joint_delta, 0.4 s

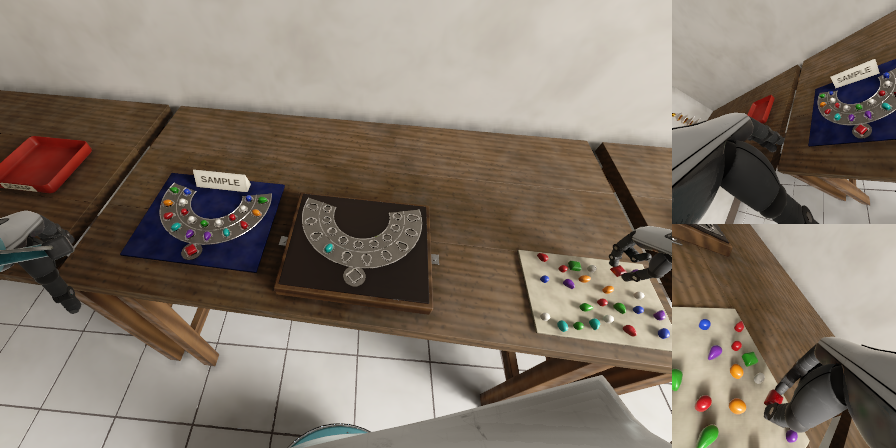R joints -17 42 43 80 72 -65 -48, 308 -623 41, 2 0 -100, 100 7 2, 7, tips 15 31 125, 16 61 126, 7 43 72. L joints 53 70 -57 138 38 -90 81, 412 302 200, 2 1 -100, -94 -34 -2, 96, tips 15 12 123, 21 -106 124, 4 -106 125. Torso joints 366. Base. Head -12 53. Camera 121 -16 594, 59 -13 -80, -21 -98 0

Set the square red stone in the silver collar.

R465466484645462489585496t500503499i500498499m500500500
